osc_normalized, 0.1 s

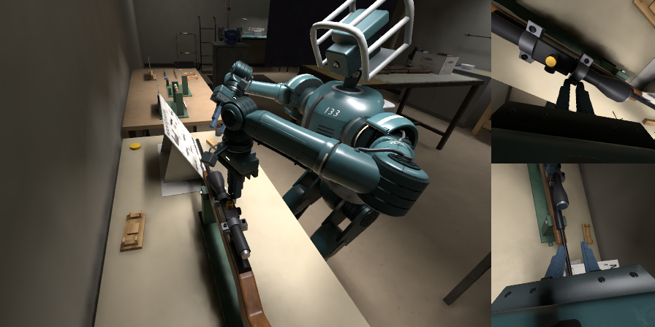R 448 -64 297, 51 51 -69, 81 -2 59, 30. L 467 183 234, 1 0 -100, 27 -96 0, 12. Base. Camera 622 625 629, -31 -77 -55, -94 33 7

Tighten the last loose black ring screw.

[0.000, 0.000, 0.000, 0.000, 0.000, 0.000, 0.45, 0.004, -0.008, 0.001, 0.005, -0.004, 0.207, 0.99, 0.000, 0.000, 0.000]
